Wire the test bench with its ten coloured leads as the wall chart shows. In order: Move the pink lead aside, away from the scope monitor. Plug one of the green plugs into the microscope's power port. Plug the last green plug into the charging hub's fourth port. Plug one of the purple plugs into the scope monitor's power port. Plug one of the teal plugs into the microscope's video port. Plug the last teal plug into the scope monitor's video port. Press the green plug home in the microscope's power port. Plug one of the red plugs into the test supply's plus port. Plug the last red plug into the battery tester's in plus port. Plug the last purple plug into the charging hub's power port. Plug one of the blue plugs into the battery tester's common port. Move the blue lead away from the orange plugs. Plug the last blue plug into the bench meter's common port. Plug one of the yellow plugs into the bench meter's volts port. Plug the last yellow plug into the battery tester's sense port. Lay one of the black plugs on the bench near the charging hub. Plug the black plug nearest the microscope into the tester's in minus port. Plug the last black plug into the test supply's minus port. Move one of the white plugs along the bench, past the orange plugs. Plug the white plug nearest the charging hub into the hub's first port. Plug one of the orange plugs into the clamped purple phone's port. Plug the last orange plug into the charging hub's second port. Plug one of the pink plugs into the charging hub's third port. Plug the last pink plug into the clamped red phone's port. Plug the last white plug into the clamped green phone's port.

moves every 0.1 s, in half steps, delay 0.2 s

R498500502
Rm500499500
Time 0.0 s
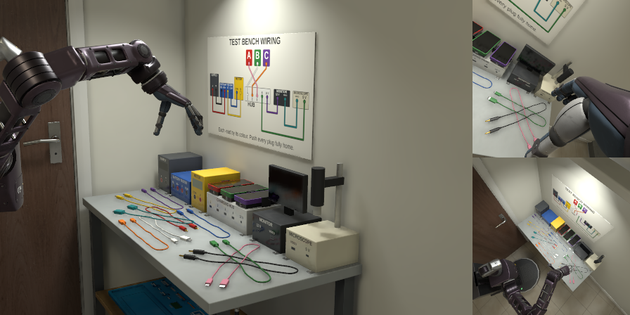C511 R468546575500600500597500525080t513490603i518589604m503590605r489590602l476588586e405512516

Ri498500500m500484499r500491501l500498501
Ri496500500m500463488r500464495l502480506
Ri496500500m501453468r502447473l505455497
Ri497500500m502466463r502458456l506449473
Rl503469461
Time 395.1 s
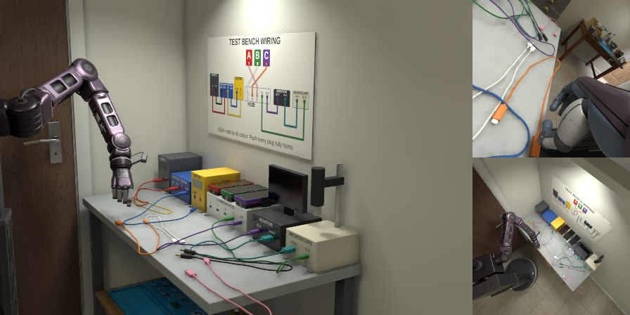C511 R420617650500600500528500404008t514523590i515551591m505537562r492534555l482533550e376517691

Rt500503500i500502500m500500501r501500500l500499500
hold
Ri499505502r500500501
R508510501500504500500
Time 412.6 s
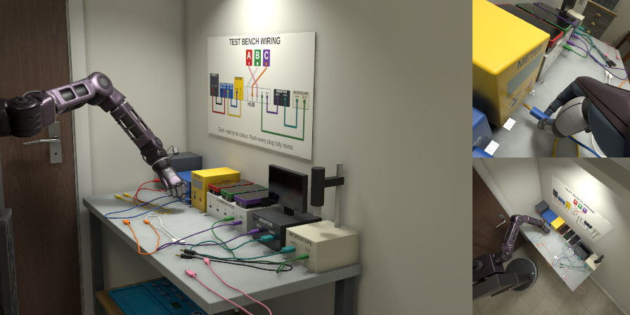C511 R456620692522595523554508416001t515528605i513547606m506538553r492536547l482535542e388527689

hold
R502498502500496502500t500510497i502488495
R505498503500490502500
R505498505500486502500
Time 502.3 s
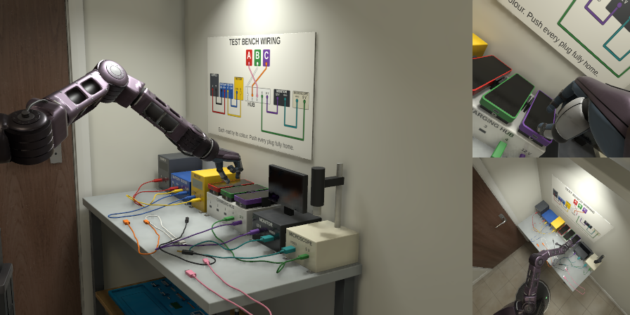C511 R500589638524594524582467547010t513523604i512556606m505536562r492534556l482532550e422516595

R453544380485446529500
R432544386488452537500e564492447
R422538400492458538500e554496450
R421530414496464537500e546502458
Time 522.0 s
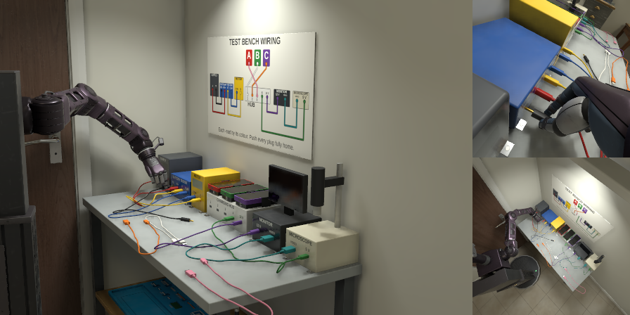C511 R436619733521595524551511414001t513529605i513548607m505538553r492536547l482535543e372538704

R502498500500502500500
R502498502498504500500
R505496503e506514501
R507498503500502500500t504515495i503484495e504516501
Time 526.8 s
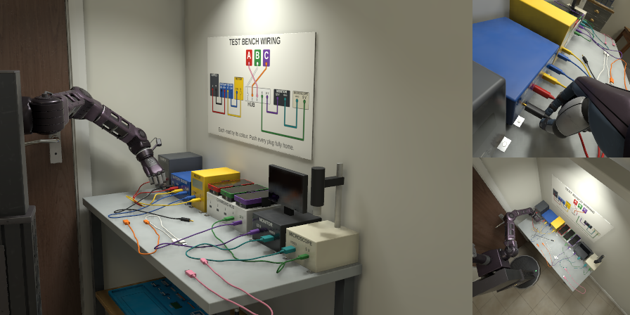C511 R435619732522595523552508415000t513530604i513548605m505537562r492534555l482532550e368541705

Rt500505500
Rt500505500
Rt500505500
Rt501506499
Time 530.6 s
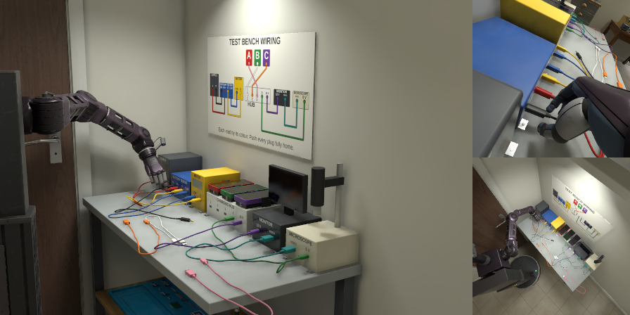C511 R436619734524595520541508409010t513523604i513555605m506536562r492534555l481534549e372543705

R473454482500492500500
R461448476500486500500l500499501
R453444471500482500500
R450442470500482500500
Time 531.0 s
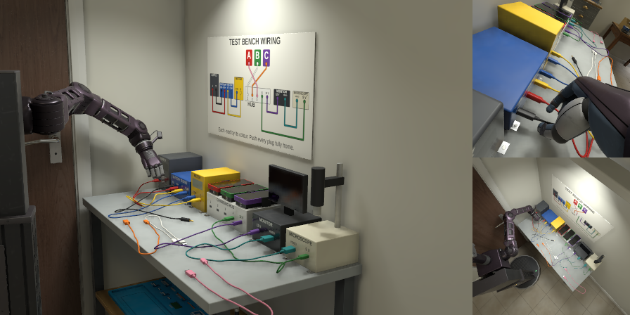C511 R433611732523595521544508411009t513523604i513555605m506536562r492534555l482534550e367535704

R463456476500488498500
R482478487498494498500
R495496495498498500500
hold
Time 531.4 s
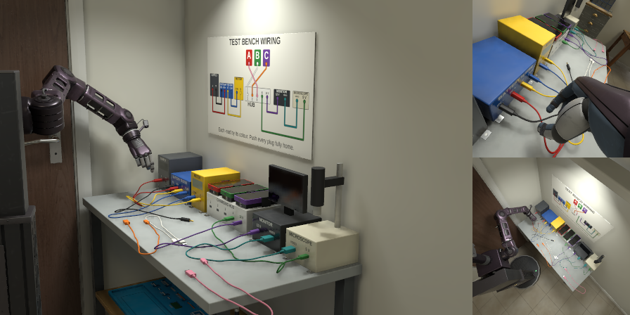C511 R424601727521595524554509416009t513523604i513555605m506536562r492534555l482533551e355522701

hold
hold
hold
R498498498
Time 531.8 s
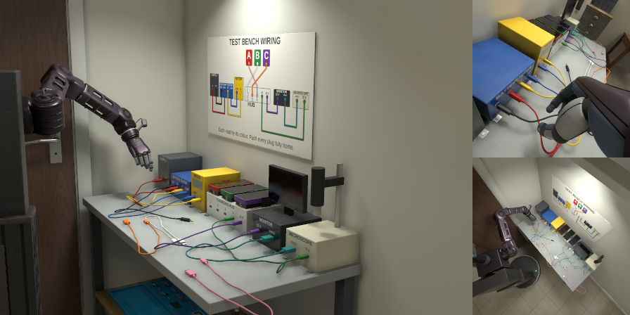C511 R423600726521595523555508417009t513523604i513555605m506536562r492534555l482533551e354522700

hold
R498498498
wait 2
R511500470500514500500i500501500
R527500441500530498500
R534500427498536498500
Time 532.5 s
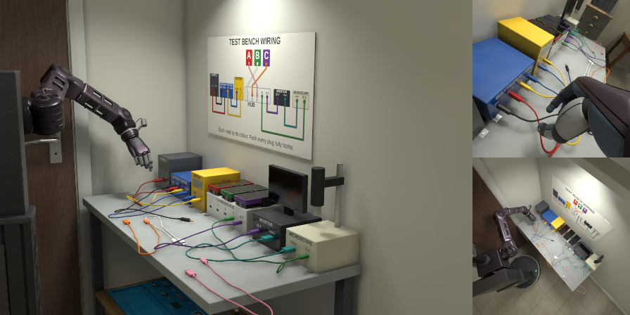C511 R423600726521595523555508417009t513523604i513555605m506536562r492534555l482533551e354522700

R534502427498538498500
R534502425498538498500
R534502425496538499500
R534502425496538499500
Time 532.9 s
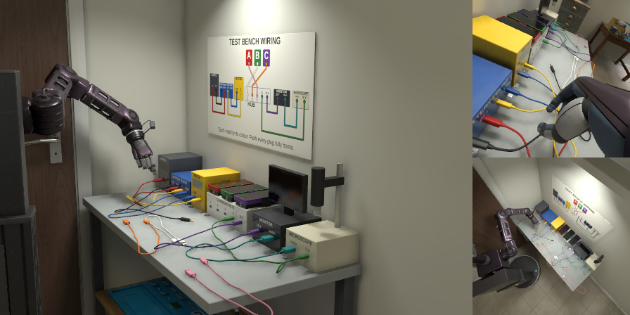C511 R430601713526595517535507406010t513523604i513556605m506536562r492534555l482533551e358522701

R534502425496538499500
R534500427498536498500
R534502427498536500500
R534502427498538500500
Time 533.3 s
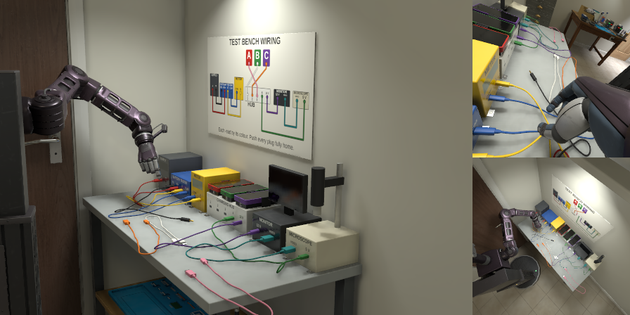C511 R437601698530595507508504400010t513523604i513556605m506536562r492534555l482533551e366523702

R534502427496538501500
R536502427496538501500
R534504427496536501500
R533520430498534500500
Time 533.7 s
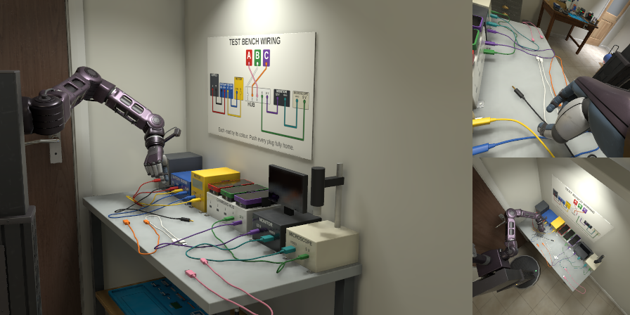C511 R445602683530595497482503402010t513523604i513556605m506536562r492534555l482533551e378524702

R530542436498532500500
R519566458498522500500
R507572483
R499550496500502498500
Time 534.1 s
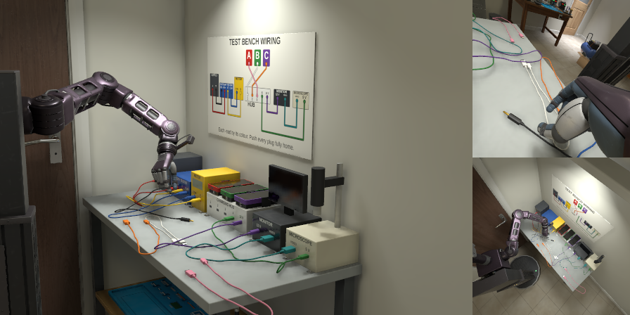C511 R452607669528595488458501409010t513523604i513556605m506536562r492534555l482533551e392529700

R496518499
hold
hold
hold
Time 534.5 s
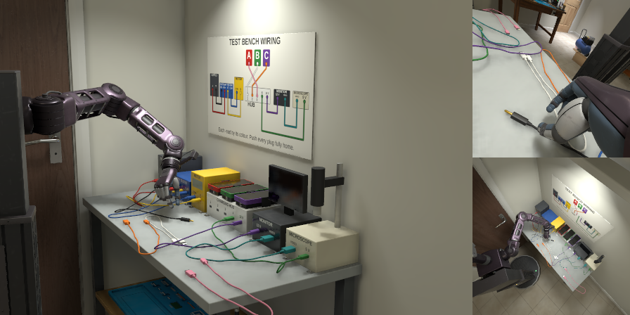C511 R453617666528595485454500411010t513523604i513556605m506536562r492534555l482533551e396537700

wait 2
R500500500
R500500502
hold
R498498498
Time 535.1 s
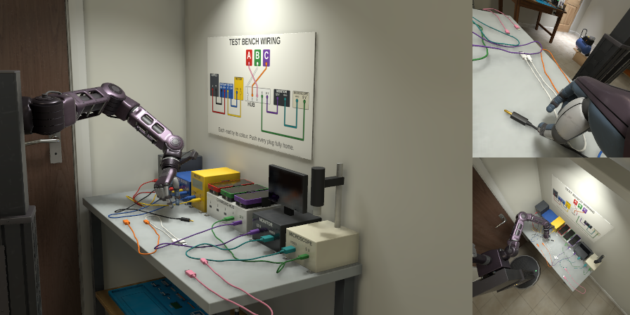C511 R453617666528595486454500411010t513523604i513556605m506536562r492534555l482533551e396537700

hold
hold
R515512491
R528526483500498500500
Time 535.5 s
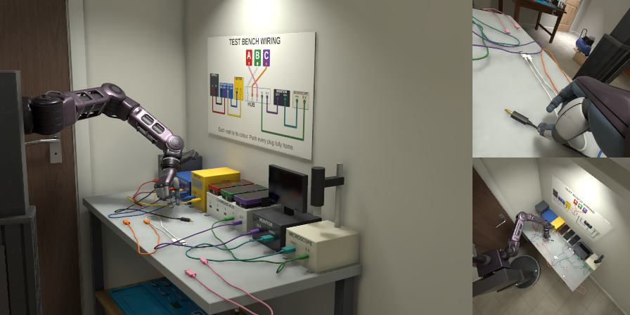C511 R453617667528595486454500411010t513523604i513556605m506536562r492534555l482533551e396537700

R531532481
R524530484
R512528490
R505526495
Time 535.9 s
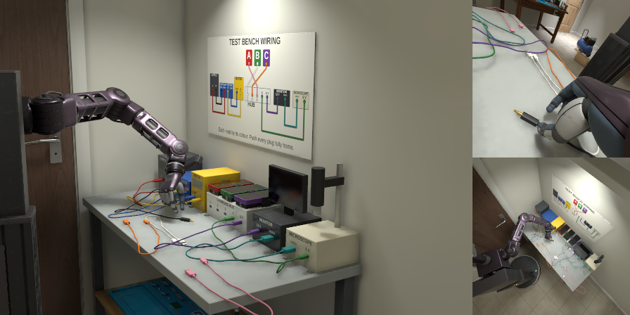C511 R458621664528595486455500411010t513523604i513556605m506536562r492534555l482533551e401541698

R500520498
R498514498
R498508500
hold
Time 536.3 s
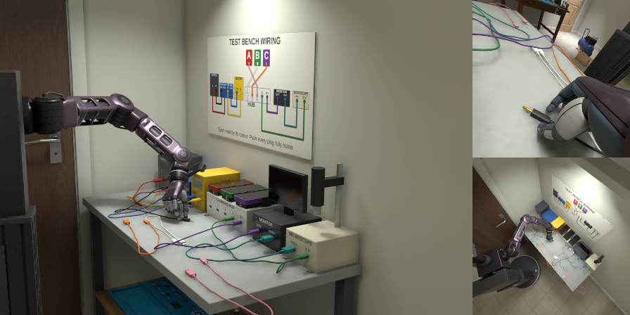C511 R460627663528595486455500411010t513523604i513556605m506536562r492534555l482533551e404546696

Rt500504499i500495499m500500499l500500499
Rt501509498i501491498m500500497r500500497l501500498
Rt500511497i501489497
Rt500509498i501491498m500500497l501500498
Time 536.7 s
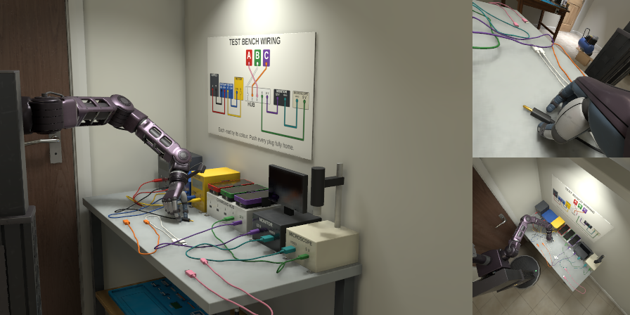C511 R460627663528595486455500411010t513524604i513556605m506536562r492534555l482533550e404546696

R498502498m500500497r500500498l501500498
Rr500500498
Rt500508498i501494498m500500497r500500498l500500498
Ri501493498r500500498l500500498
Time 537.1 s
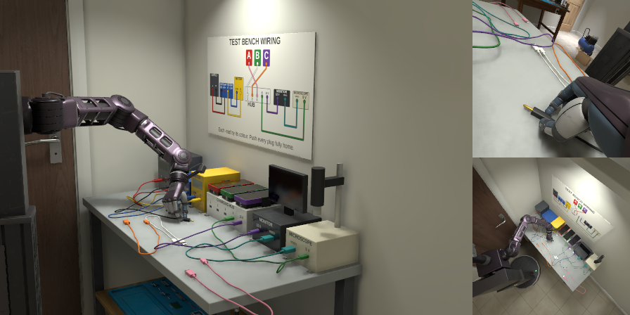C511 R460628663528595486455500411001t514529603i514549604m506536558r492534553l483533548e404547696

Rm500500497r500500498l500500498
Rt500513496i501489496r500500498l500500498
R498500498t500514495i501488495m500501498r500501498l500501498
Rt500515495i502487495
hold
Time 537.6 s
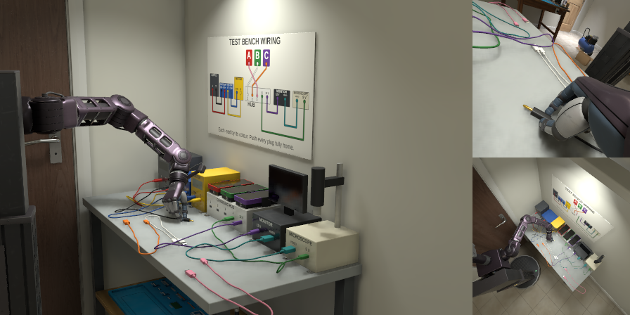C511 R460628663528595486455500411000t514530603i513548604m506537554r492534549l482533544e404547696

R498500498500498500500
Rr499501499l500501499
hold
hold
R492482499
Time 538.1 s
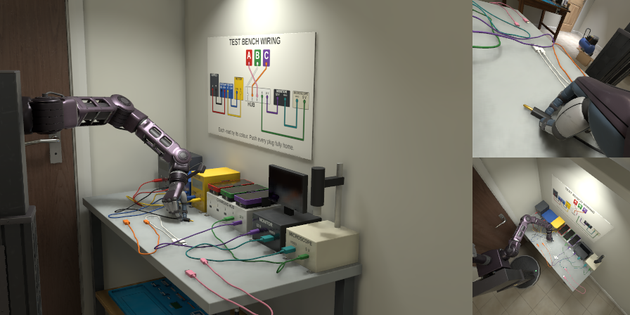C511 R460628663528595486455500411000t514530603i513548604m506537553r492535548l482534543e404546696

R484462501
R476442500500496500500t501511496i502488495r500501500
R468430501500492500500t500506499i501493498
R456418503500484500500t500505499i501494498
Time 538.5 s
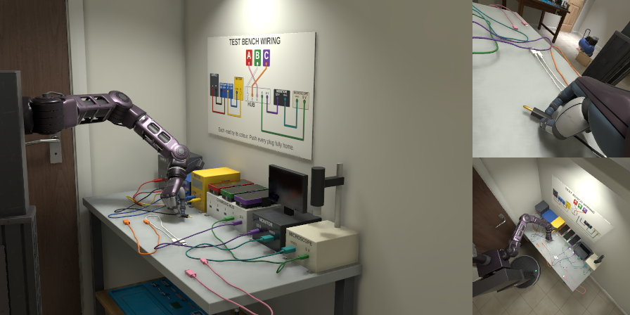C511 R458623663528595487456500410000t513530603i513549604m506537553r491535547l482535543e402543697

R446410507500474500500t501508498i501493498
R438414515500468500500t501510496i502491496
R431424526502464500500t501512496i502489496
R428442545502464500500t501513495i502487495
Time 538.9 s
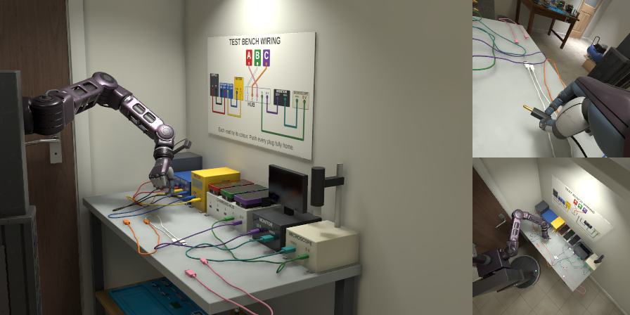C511 R449606665529595491469501405001t513530604i513549605m506537553r491536547l482535543e390528700

R427458561504466499500t501514494i502486494
R427470571504468499500
R425476573506470499500t502515494i503485494
R425478573506470501500e426462472
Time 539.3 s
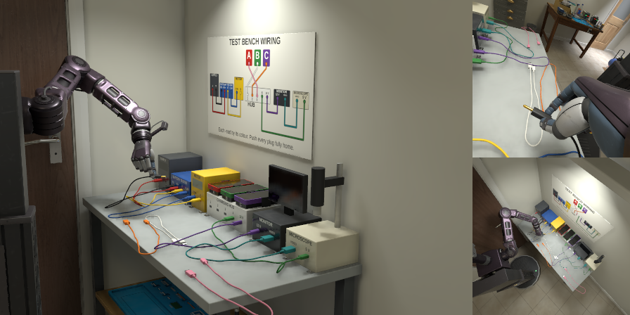C511 R436595674531595501491503400000t513531603i513549604m506537553r491536547l482535543e368515700

R426480575506470501500e449448464
R434482578506470501500e470448465
R441488585509470503500e485460472
R457502594509470505500e510474486
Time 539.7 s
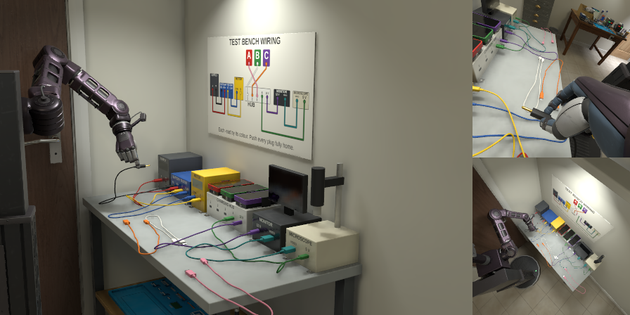C511 R420591689530595511513507401000t513531603i515549605m506537553r491536547l482535543e351507694

R476518597511474504500e533494505
R493530601511478504500
R501536601511478504500
R504540599511478504500
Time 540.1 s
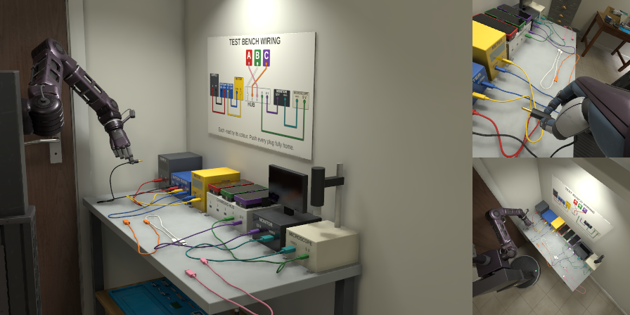C511 R411592711524594523535514407000t513531603i515549605m506537553r491536547l482535543e352502691

R508544594511480504500
R514560583509484505500t504515495
R521574567507488503500
R527582542504492501500
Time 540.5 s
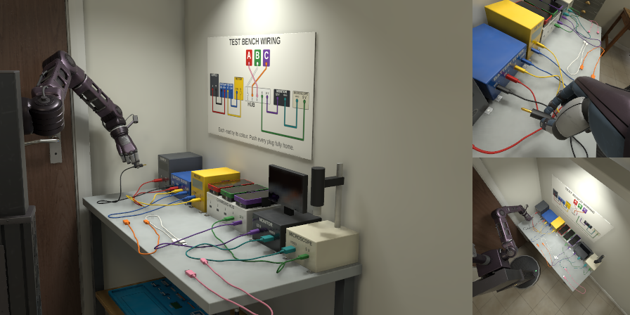C511 R412601733517593532547521414000t513531603i515549605m506537553r491536547l482535543e358511697

R526580524
R517552507
R508520499
Rt502513495i500487495
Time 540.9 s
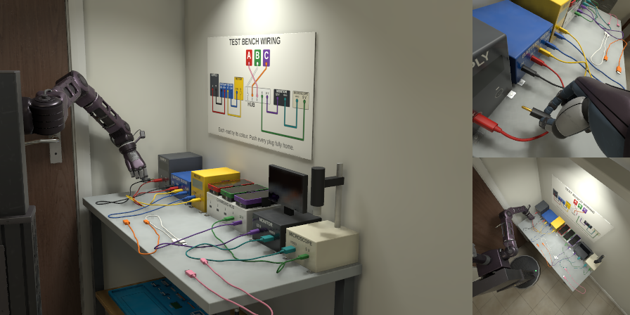C511 R416615741515593535551523417000t514531604i515549605m506537553r491536547l482535543e365527703

Rt502507498i499493498
Rt502505498i500494498
hold
Rt500505498l500500501
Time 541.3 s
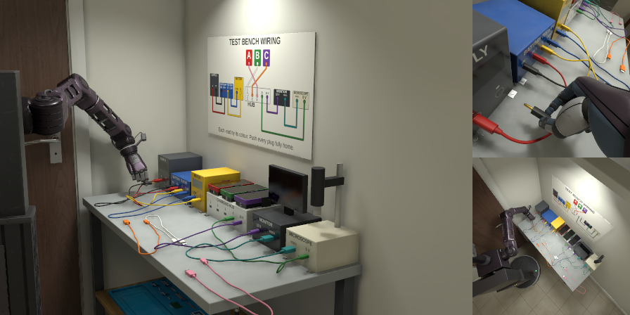C511 R417618741515592535551523417000t515530604i513550605m506537553r491536547l482535543e366530704

R499498496t500506498i501494498
hold
R499498496
hold
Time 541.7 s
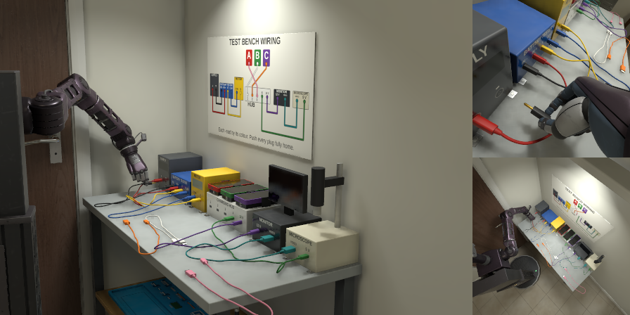C511 R417618741515592535551523417001t515530604i513549605m506537553r491536547l482535543e366530704

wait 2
R511500506502498500500
R525502514502496498500
R531502515502494498500
R527502514502494498500
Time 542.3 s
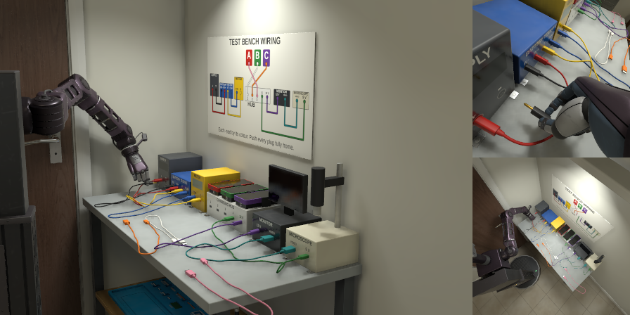C511 R418618742514592536551524417001t515530604i513549605m506537553r491536547l481535543e367530704

R522502510t499506498m500500501
R516500510502498498500e506518501
R509498505e500514502
R502498500
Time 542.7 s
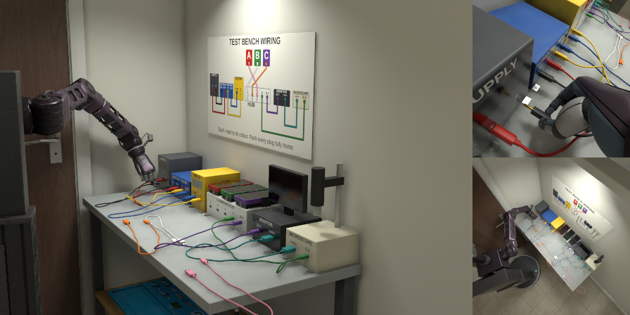C511 R424619745515592537554524419001t514530604i513549605m506537553r491536547l481535543e371534704

hold
hold
R502498500
R504500501
R506500501e500514502
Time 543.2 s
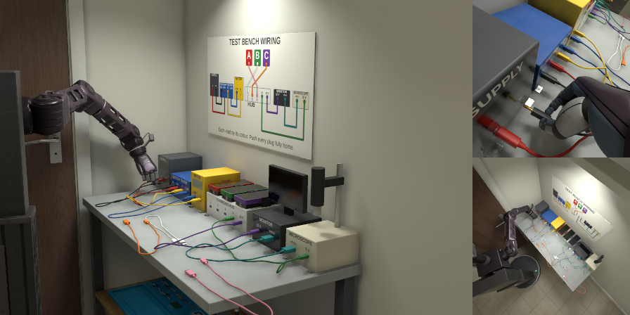C511 R425619746515592537555524420001t514530604i513549605m506537554r491536547l481535543e371535704

R506500501e496512499
R504498501e500510500
R504498501e502506498
R504498499e502506500
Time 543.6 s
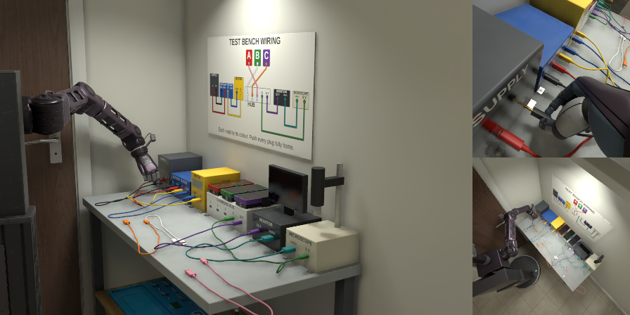C511 R426619747515592537555523420001t514530604i513549605m506537554r491536547l481535543e371537704

hold
hold
hold
R500498500500502500500
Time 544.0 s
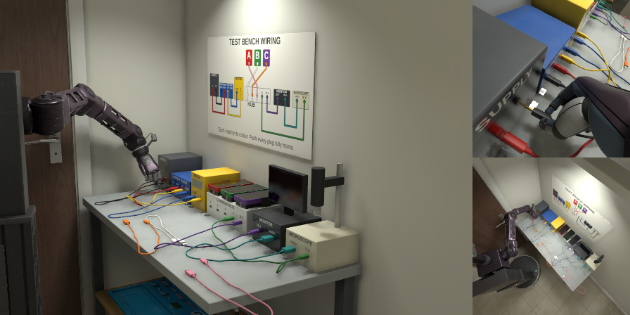C511 R427619747515592537555524420001t513530604i513549605m506537554r491536547l481535543e371538705

R502498502500504502500t501507498i501492497m500500499
R505498503500504502500e502516500
R505498503500506500500t501508498i501491497l500500499
R505498505500506500500t502511497i502490497
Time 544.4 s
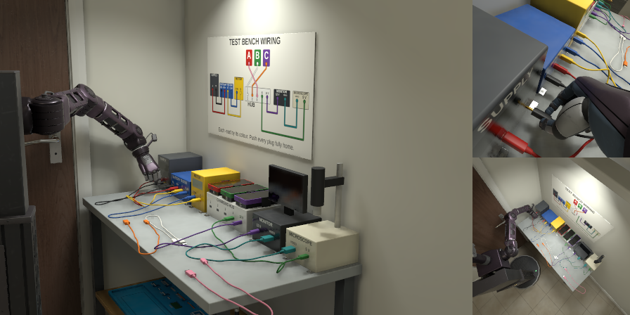C511 R427619747515592537554524419001t513530604i513549605m506537553r491536547l481535543e372539705

R507500503500506500500t503513496i502488496
R507498503500506500500t504514494i503486494e508516501
R505498503500506502500t504516494i503483493
R503498504500506502500t504517493i503482492
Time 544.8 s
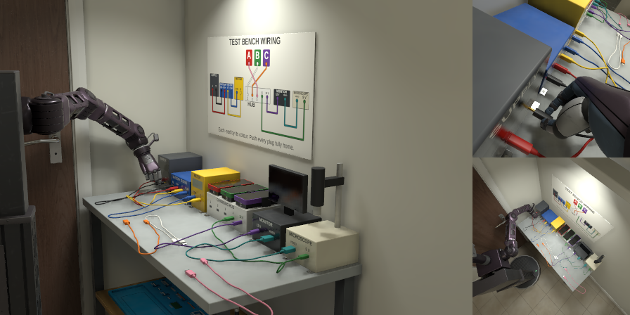C511 R428619748516592536550524417000t512531604i513549605m506537553r491536547l481535542e372542705

R505498505500506500500
R507498505500506500500t505517493e510522498
R509498505e506522499
R507500503500502500500
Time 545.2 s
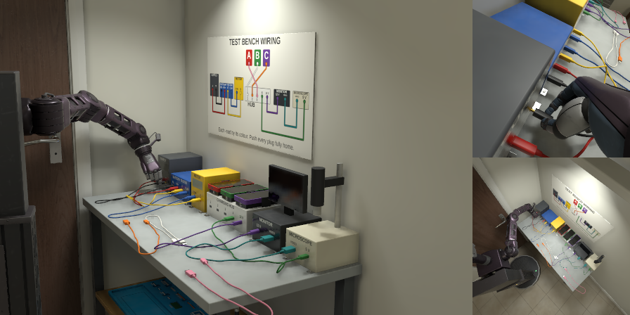C511 R429619749517592535546524415000t511531603i513549605m506537553r491536547l481535542e374544704

hold
hold
R502498500t507519491i504479490
R498498498t506516494i503483493
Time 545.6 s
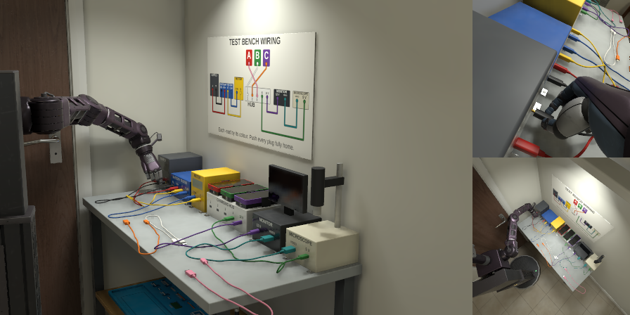C511 R429619749517593534544524413000t511531603i513549605m506537553r491536547l481535542e375547704

R498498498500498500500t502505498i501494498
Rt499499500i500501500
Rt499497500i500503500
hold
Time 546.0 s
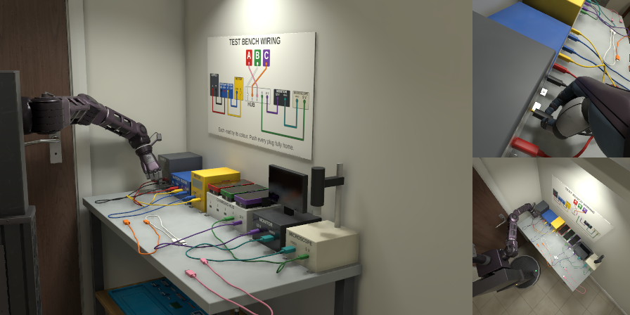C511 R429619749517593534544524413000t512531603i513549605m506537553r491536547l481535542e374546704

R500498498
hold
R495500495500498500500
R488500492500496500500
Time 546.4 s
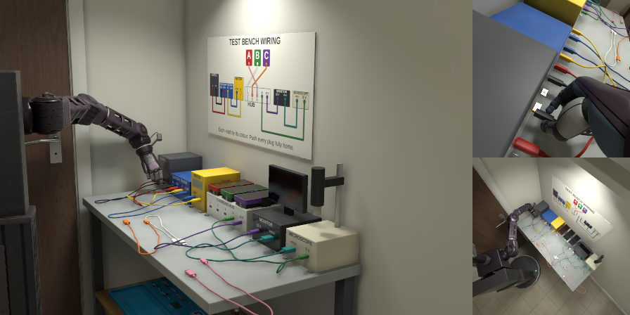C511 R429619749517593534545524414004t510528603i513553605m506537553r491536547l481535542e374546704

R486500490500494498500t501498500m500499502r500500501l500500502
R486498490500494498500t501497501i499501500m500499506r500498505l500499502
R488500490500494498500l501498503
R490500489500494500500t501498501i500501500r500500502l501499504
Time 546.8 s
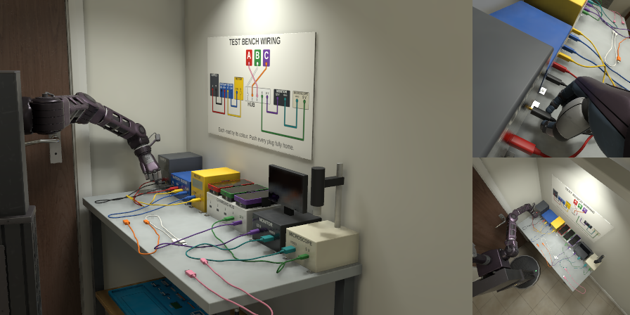C511 R428619748516593534547523415004t511528603i513553605m506537553r491536547l481535543e371545705

R493500493m499500502r500500502
R495498497500498500500m499500502
Rl500500501
Rt501505500i500497500m500501503r500499503l501500502
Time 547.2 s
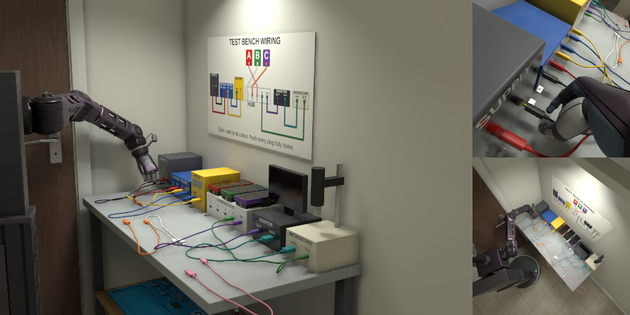C511 R426619747515593535550523417007t512525604i513554605m506536559r491535552l482533547e368543705

hold
Rt501505500i500496500
Rt500505500i500496500m500500501l500500501
Rt500504500i500496500
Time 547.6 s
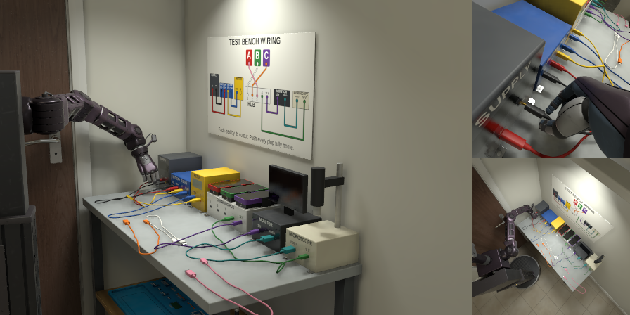C511 R426619747515593535551523417003t513529604i513552605m505537562r492534555l482533549e368543705

Rt500504500i501496500
Rt500505500i501496500
Rt500505500i501495500
Rt500506500i500495500
